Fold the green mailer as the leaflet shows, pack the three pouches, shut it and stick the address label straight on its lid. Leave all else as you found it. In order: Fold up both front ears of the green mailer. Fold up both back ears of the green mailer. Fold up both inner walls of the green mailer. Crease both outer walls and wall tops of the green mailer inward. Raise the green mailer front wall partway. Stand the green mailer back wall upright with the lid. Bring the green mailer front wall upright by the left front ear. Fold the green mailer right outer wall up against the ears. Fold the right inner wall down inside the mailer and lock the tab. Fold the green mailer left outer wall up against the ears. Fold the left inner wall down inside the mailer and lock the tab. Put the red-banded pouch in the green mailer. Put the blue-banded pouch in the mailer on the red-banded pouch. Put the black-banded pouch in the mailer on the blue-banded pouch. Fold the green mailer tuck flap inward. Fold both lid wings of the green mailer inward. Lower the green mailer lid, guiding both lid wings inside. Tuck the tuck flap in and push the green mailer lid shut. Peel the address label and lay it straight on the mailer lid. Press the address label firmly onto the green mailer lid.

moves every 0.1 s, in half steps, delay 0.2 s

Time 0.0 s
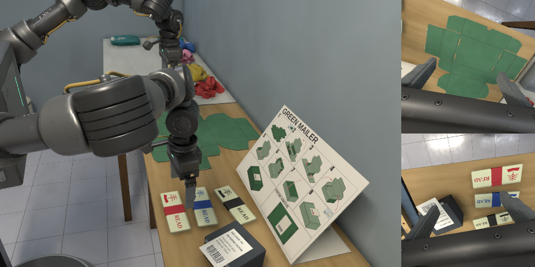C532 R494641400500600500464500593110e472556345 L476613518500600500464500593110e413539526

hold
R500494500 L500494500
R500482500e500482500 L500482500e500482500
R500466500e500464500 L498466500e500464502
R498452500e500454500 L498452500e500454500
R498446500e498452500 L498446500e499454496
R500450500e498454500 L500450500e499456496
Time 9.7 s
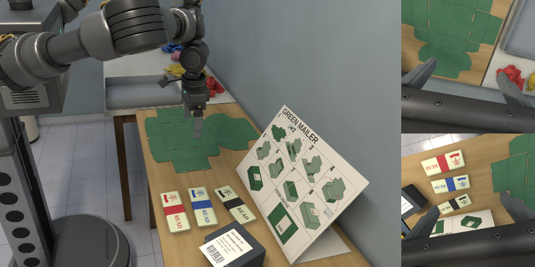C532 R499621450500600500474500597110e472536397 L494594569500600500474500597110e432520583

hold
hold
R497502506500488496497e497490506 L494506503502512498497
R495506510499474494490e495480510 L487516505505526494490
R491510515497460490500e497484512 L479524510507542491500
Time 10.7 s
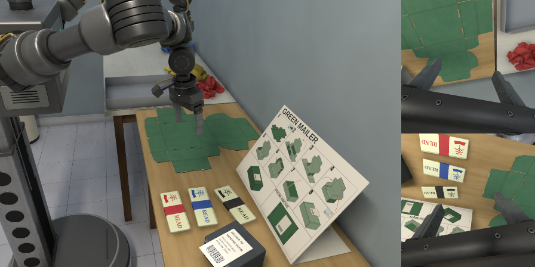C532 R496626456515599501428510569084e472534400 L487603572514599505529491595084e424518598

R485522529497430484500e508510505 L467542509511570487500e475518556
R483522529495432486491 L467542511511568489491e480532560
R481524528493432487500 L467548511511568491500e481534554
R481526528493432487491 L467548511513568493491
R481528528493432489500 L465550509513570493500e481538548
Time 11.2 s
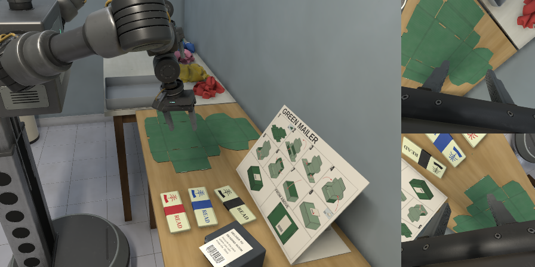C532 R491632464525596510404523513067e474537402 L478615575528596502578476558066e418523612

R481528528493432489491 L463552507513570495490e485552553
R481532526491432491500 L463554509514570497500
R481534528489432491489 L465556511516568499489
R479536526487432493500 L463560511518568502500e495546530
R478538524485432493490 L461562510520568504490e499554528
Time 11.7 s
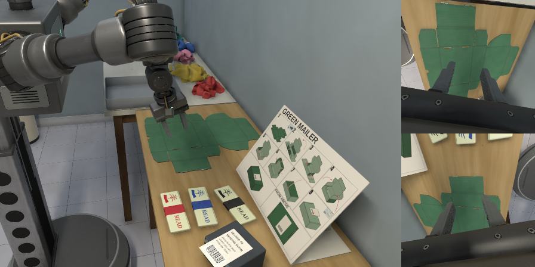C532 R486640471524595518418530451038e478544406 L468630577531595495595469495036e414535624

R480540524482432494500 L461564510520568506500e504552520
R479542526480432494489 L461566512522570506489e506558519
R480544524478434494500 L461566512522568506500
R480546522478434494491e514522566 L461568512522568506492
R480554522478434496500e511526571 L463574511522566506500e516556501
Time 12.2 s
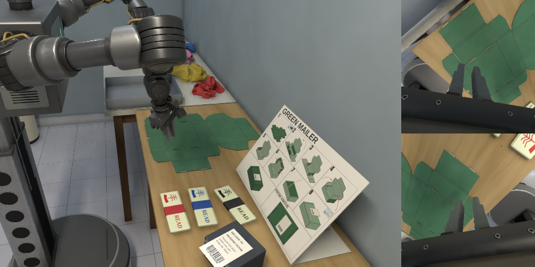C532 R480652478519597515466521408017e482551418 L458647580523597496573480434015e415549629

R480564522476436496494 L465584509521562508495e518572502
R484576521478448496500 L473590508521550508500
R488582517480462496500e508574565 L483590506520534506500
R493570509486478497500e504574539 L492572499512518503500e526560482
R496548504492492497500e502554524 L496550496508506503500e513558489
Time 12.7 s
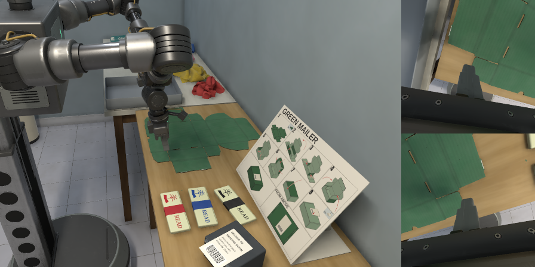C532 R476670484517599503517500402000e485563438 L450670583516598505532500405000e422566626

R498524500 L498524498e504536498
R498506500498500500500 L498506500
hold
hold
R500510500500498500500 L502510498500502500500
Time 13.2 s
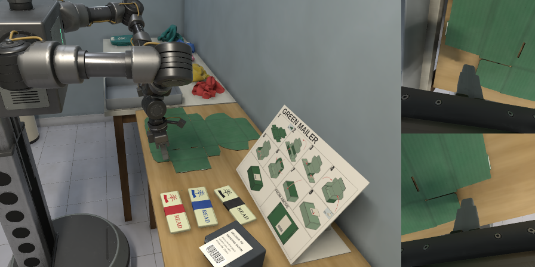C532 R475677484518598500521496402000e485570441 L449677582515598508529503405000e424574625

R500522502500496500500 L504522498500506500500
R498530502500494500500 L502528498500506498500
R498530502 L502528498500506498500
R498526502502498500500 L500524498
R500518502 L500520498
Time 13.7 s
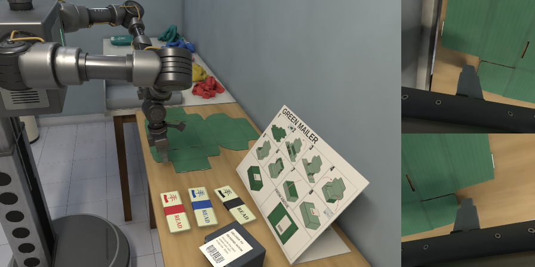C532 R475682485517598500524496403000e485575442 L450682582516598508526503403000e424578625

R500510500
hold
hold
R500504504 L500502496
R499502510 L503500490
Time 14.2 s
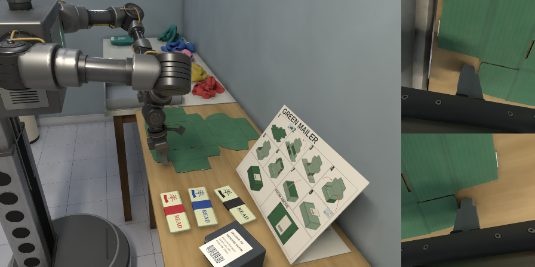C532 R475684485518598501525497403000e485577441 L450684582517598508525503403000e424580625

R497500516500500500500 L505500484
R496500518 L505500484
R497500512 L503500488
hold
hold
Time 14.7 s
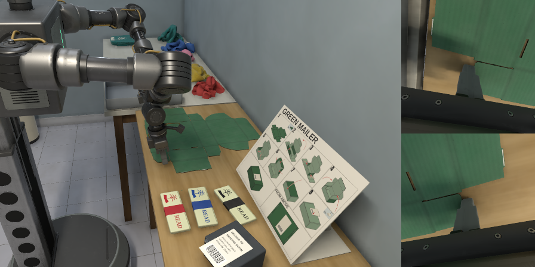C532 R474684487518598500525496403000e485577444 L451684579516598508525504403000e426580622

R499494506 L501494494
R501490506 L501488494
R499484506508498501500 L503484494492500499500
R497480506514498503500 L503480492488500497500
R497474508518500504500 L503476490484500495500
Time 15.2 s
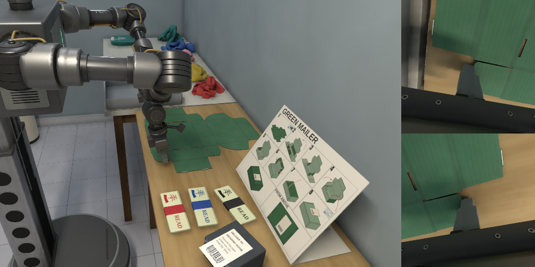C532 R475683487517598502525497403000e485576443 L451682579516598507525503403000e425579623

R497472512520500504500 L503472488480500494500
R497468516522500506500 L503468484476500494500
R496466522522500506500 L504468480476500494500e461486531
R493466530516500503500 L507468472484500497500
R491468535 L509468465
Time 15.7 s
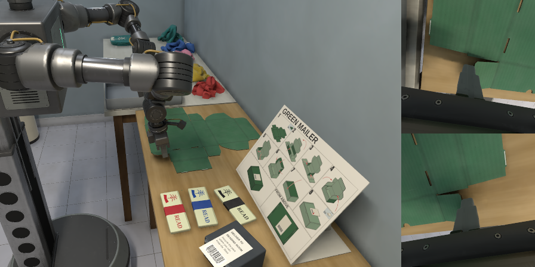C532 R474675490513598518525514404000e486573430 L451675577521597491525485404000e416576632

R488476545e500480544 L512476455
R487486553e497486554 L515486449
R487494555e497496558 L515494449
R487500553e495502556 L515500447
R488510547 L513510451
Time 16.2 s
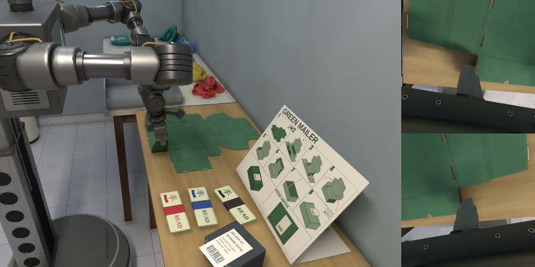C532 R471670502513597521525517405000e485569440 L454670565521597488525483405000e424573625

R488518541 L510518457
R488522539 L510522461
R491524535 L509526465
R491528529 L507528470
R494530526 L506530476
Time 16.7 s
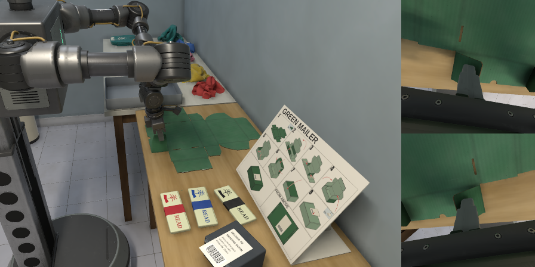C532 R468674513513597521525517405000e484574452 L458674553521597488525483405000e432578615

R496528518 L504528482
R497526512 L503526488
R497520506 L503518492
R498512502 L502512496
R500504502
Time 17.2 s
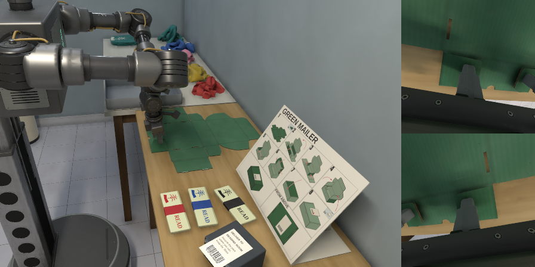C532 R467682517513597521525517405000e482580457 L459681549521597488525483405000e435584611

hold
hold
R503490492 L497490510
R508476481 L494476522
R514458461e512456461 L490458539502498500500e483456533
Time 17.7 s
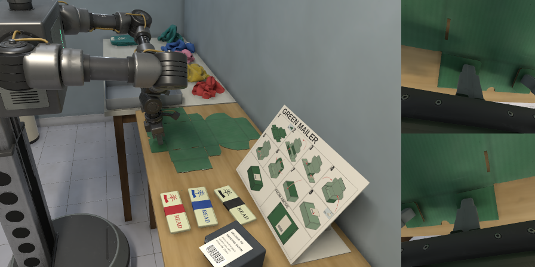C532 R467681517513597521525517405000e482580456 L459681550521597488525483405000e434583611

R519450444498500500500 L489450557
R534458435494500499500 L498458570506500501500
R550472438490500499500 L513472578508500503500
R574490459490500497500 L543490574510500503500
R592506480492500497500 L571504563510500503500
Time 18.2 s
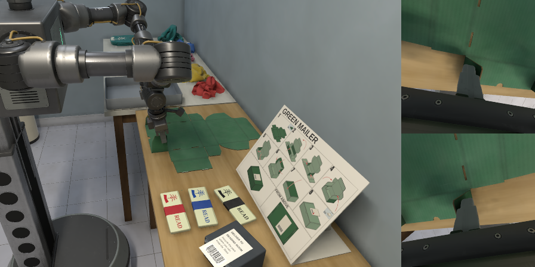C532 R475671503513598517525513404000e485569443 L458671565521597492526486404000e427573622

R599514491492500499500 L581514556508500503500e515494485
R601516491492500499500 L583516554506500503500e518498482
R597514493494500497500 L581514556506500501500
R595514493494500497500e498510520 L579514554508500501500
R597514493494500497500 L581514556508500501500
